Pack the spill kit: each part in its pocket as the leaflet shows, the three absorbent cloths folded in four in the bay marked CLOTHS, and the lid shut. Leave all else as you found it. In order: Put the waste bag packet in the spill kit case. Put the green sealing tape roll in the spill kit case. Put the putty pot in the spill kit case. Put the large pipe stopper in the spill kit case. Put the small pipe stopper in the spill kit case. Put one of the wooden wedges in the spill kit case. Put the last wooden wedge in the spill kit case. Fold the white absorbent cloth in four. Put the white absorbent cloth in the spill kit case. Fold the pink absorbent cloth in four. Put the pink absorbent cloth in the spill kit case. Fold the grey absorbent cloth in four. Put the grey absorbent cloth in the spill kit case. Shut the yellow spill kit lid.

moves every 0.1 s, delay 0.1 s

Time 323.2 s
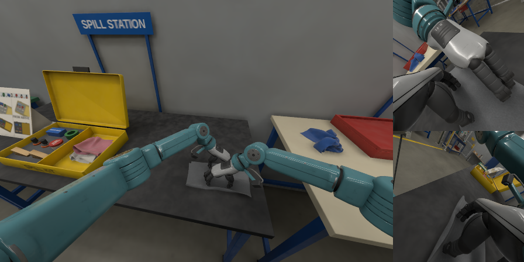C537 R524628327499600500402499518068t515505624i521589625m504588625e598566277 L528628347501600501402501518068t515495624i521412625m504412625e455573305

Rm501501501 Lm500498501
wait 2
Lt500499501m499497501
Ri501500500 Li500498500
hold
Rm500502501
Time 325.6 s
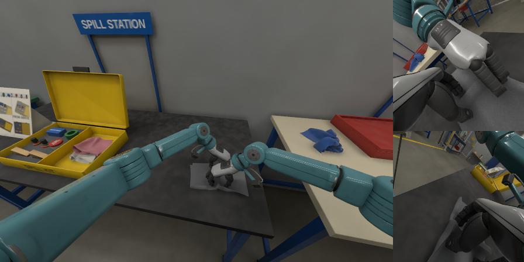C537 R523628327500600500402500518040t514515624i521571625m504571625e598566277 L528628347501600501402501518043t515488625i521429626m504431625e455573305

Rt501505500i501494500m500496501 Lt500494500i500507500m500505500
R500505500t501505500i500494500m500496501 Lt499494500i500507500m500505500
Rt501506500i500494500m500495500 Lt499493499i500507499m500505500
Rt501506500i500493500m500495500 L498505501t499493499i500508499m500505500
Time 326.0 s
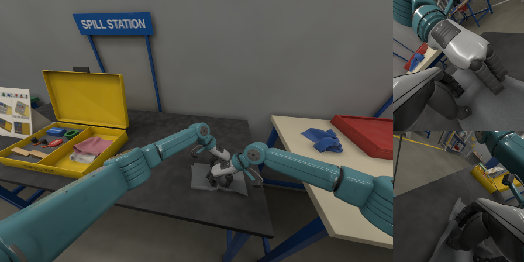C537 R523628327499600500402499518031t515519624i521565626m504566625e598566277 L528628347501600501402501518031t516483625i521435626m504437625e455573305

Rt500506500i500493500m500495500 Lt500493500m500505500
Rt500506500i500492499m500495500 L498506500i500506500m500505500
R502505499t500507500i500498499m500495500 Lt500495500i500506500m500505500
Rt500507500m500495500 Lt500493500i500506500m500505500
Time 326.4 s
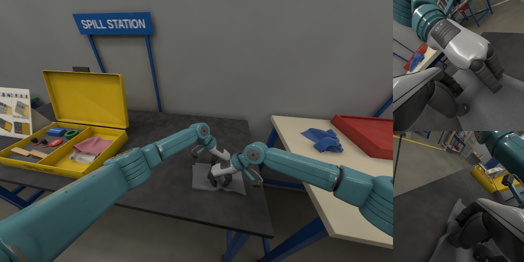C537 R523628327499600500402499518021t515524625i521559626m504560626e598566277 L528628347501600501402501518019t515476625i521442626m504443625e455573305

Rt501508500m500495500 L498506501t500493500i500501499m500505500
Rt501503500m500494500 Lt500493500m500505500
R500505500t501502499m500494499 Lt500492499m500505500
Rm500494499 L498505500t500495499i500501500m500501500
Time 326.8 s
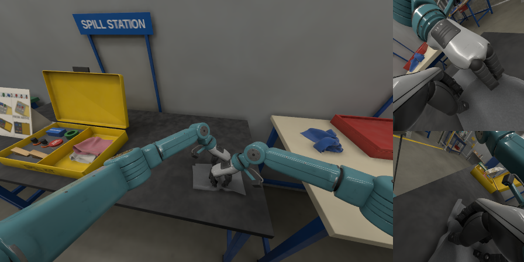C537 R524628327500600500402500518015t514527625i521559625m504554626e598566277 L528628347501600501402500518010t515471625i521444625m504448626e455573305

Rm500494499 Lt501484495i499509497m500504497
Rt501511498i500496499m500498499 Lt502473490i499517493m501508495
Rt502523494i499489496m500496497 L499505500t503467485i499520490m501511494
Rt504533488i499482493m500492495
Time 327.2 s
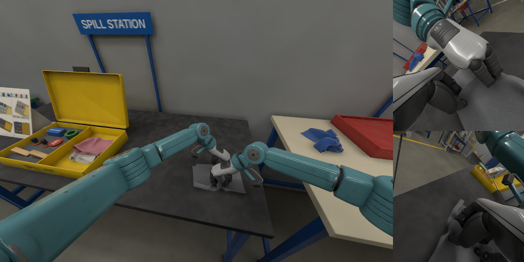C537 R523628327500600500402500518011t515528625i521558625m504549625e598566277 L527628347500600501402500518000t516465624i521449624m504451624e454573305

Rt504530487i499483492m501491495 L500505500i498517492
Rt504529487m501490495
Rm501489495 Lt503470486i499518491
Rt503529487i497485493 Li497518491m502510495
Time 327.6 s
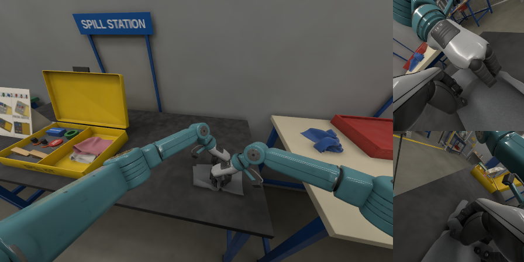C537 R524628327500600500402500518000t516536623i523552623m505550625e598566277 L527628347500600501402500518000t517464624i522449624m503452624e455573305

R500505500t503530487m500488494 Lt502469486
R500505499
Rt503530486i500484492 Li497519491
Rt503531486
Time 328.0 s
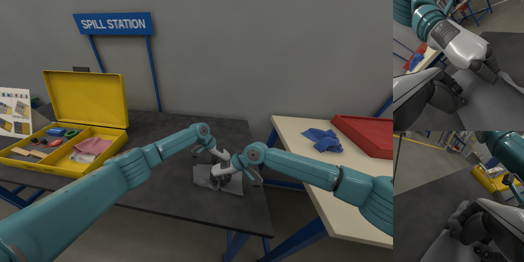C537 R523628327500600500402500518000t516535624i520551623m508549625e598566277 L528628347500600501402500518000t517465624i522449624m503453624e455573305

hold
L499505500t503468486m502510495
hold
Li497519491
Lt503467485m503510495
Lt503466485
Li497520490
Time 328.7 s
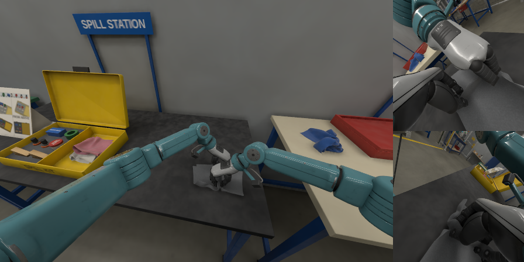C537 R523628327500600500402500518000t516535624i521551624m508549625e598566277 L528628347500600501402500518000t517466624i522450625m503454625e455573305

hold
Lm503510494
Lt503465484
L499505500
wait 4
L499506500
hold
L499505500
hold
hold
hold
R501503499 L499503500
R501500499 L499501500
R501495499 L499496500
R500489499 L499490500
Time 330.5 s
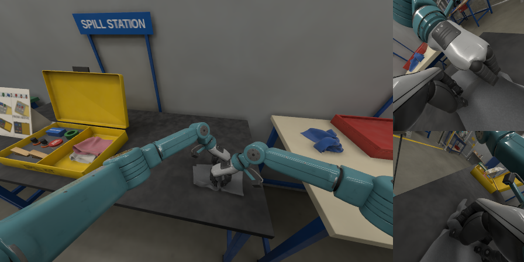C537 R523628327500600500402500518000t516535624i521551623m508550625e598566277 L527628347500600500402500518000t516465625i521450625m502454625e454573305

R500483500m497488494 L499484500i498521489
R500481500 L500481500
R500481500m498487493 L500481501
R501482500t503532486i499484492 L500481500
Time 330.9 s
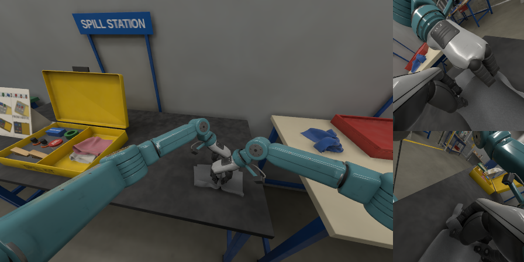C537 R523622327500600500402500518000t516535624i521551624m504549626e599563277 L527622347500600501402500518000t516465625i521450625m502454625e452571306

R500481500 L500481500
R500480500 L500481500
R500481500m499487493 L500481500
R500481500i501483492e501486503 L499481500
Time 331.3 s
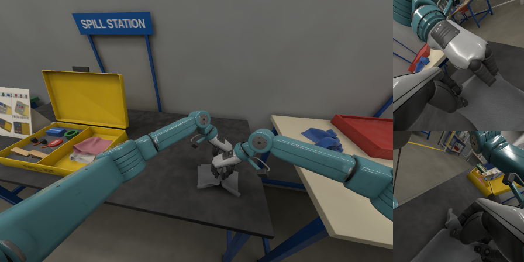C537 R524614327500600500402500518000t515536624i519551624m506550626e600559277 L527614347500600501402500518000t516465625i520450625m502454625e451568307

R500482500e501487502 L499482500
R500481499t504532485 L500482499
R500482497 L500482496499500500500
R500482495 L500482494
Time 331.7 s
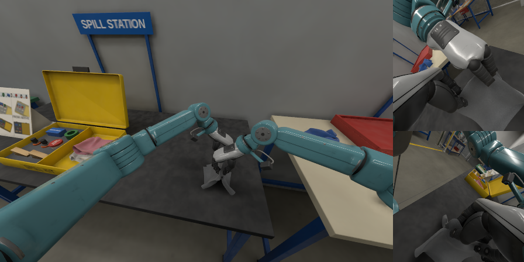C537 R524606327500600500402500518000t515535624i519551624m505549626e601555278 L527606347500600500402500518000t516465625i520450625m502454625e450564309

R500483492499500499500 L500484492
R500484489m500487493 L500485489
R500487487 L500487487
R501488485i500482491 L500488485e490497502
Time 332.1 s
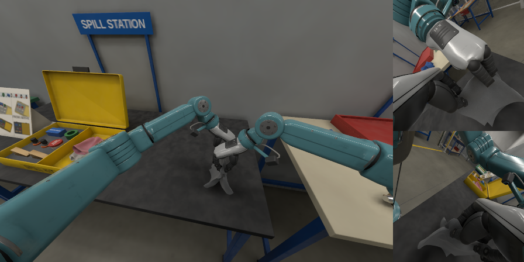C537 R524598323501600499402501518000t515535624i519551624m505549626e603551277 L527599343500600500402500518000t516465625i520450625m502454625e448563309

R501489484t504533485m502487493 L500490484e490497502
R500491484 L500491484
R500492484 L500492483
R500491484 L500492484
